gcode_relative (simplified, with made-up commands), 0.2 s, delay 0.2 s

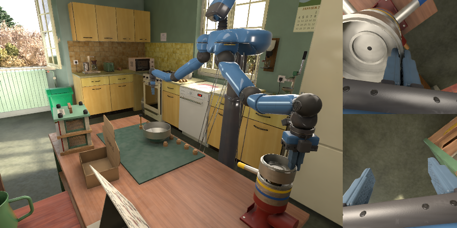R 469 -698 954, 0 0 -100, 0 100 0, 94. L 57 869 1055, -4 1 -100, -95 30 4, 8. Base. Camera 576 1397 1453, -14 -93 -34, -99 14 2

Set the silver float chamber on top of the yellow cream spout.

T2 G91 G1 X-0.1 Y-0.2 Z-7.2 A0.0 B0.0 C0.0 S0.0
